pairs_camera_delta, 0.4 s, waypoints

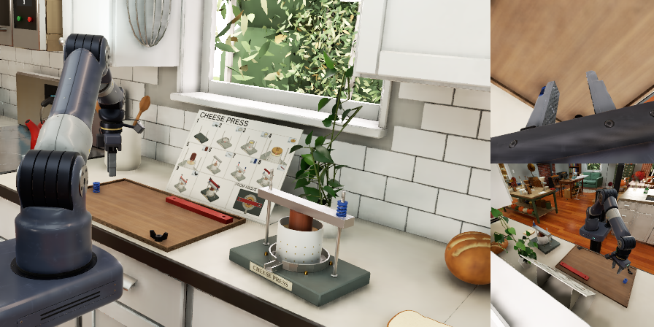R -411 21 1647, -6 97 24, 33 24 -91, 38. Base. Camera 539, 7 -97 -24

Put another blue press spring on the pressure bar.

position x=-62 y=+6 z=+54 rotation rx=+0.4 ry=-0.5 rz=-0.1 | base forward=+0 left=+0 turn_left=+0.0
